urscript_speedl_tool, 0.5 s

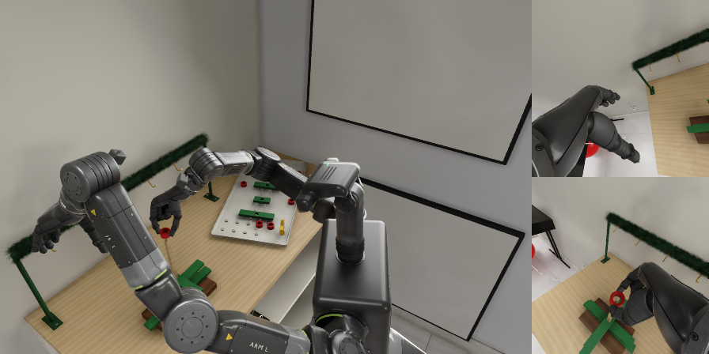R -291 715 758, -10 91 -41, -97 0 25, 14, tips 16 25 124, 16 65 125, 7 45 63, -10 43 56, -22 42 51. L -396 552 548, 0 100 0, 98 0 -21, 96, tips 15 12 123, 21 -106 124, 4 -106 125, -13 -107 122, -28 -104 102. Base. Camera 1031, -1 58 82, 100 2 0

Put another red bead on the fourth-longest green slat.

speedl(in_tool([-0.010, 0.001, 0.020, 0.00, 0.01, 0.00]), a=5) # right
rq_move(255) # right
set_thumb([0.000, 0.000, 0.000]) # right
set_index([0.000, 0.000, 0.000]) # right
set_middle([0.000, 0.000, 0.000]) # right
set_ring([0.000, 0.000, 0.000]) # right
set_little([0.000, 0.000, 0.000]) # right
speedl(in_tool([0.000, 0.000, 0.000, 0.00, 0.00, 0.00]), a=5) # left
rq_move(0) # left
set_thumb([0.000, 0.000, 0.000]) # left
set_index([0.000, 0.000, 0.000]) # left
set_middle([0.000, 0.000, 0.000]) # left
set_ring([0.000, 0.000, 0.000]) # left
set_little([0.000, 0.000, 0.000]) # left
set_base([0.000, 0.000, 0.000])
